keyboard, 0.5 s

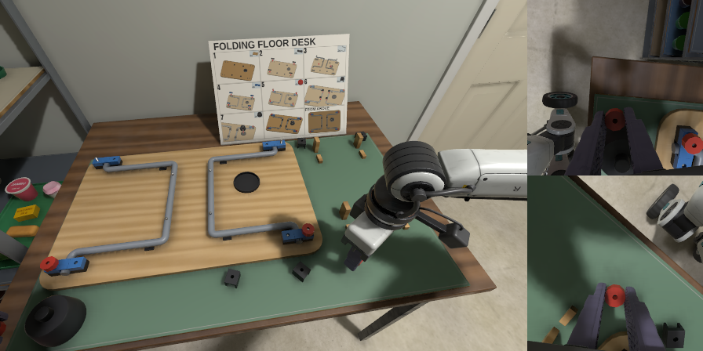R 189 491 217, 0 100 0, -76 1 -65, 25. L -437 464 85, 0 100 1, -38 -1 93, 25. Base. Camera 538, 0 74 67, 100 0 0

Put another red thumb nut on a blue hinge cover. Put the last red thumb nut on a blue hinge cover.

R> a29 r16 w68 q26 x6 L> d1 r26 w67 q34 x6
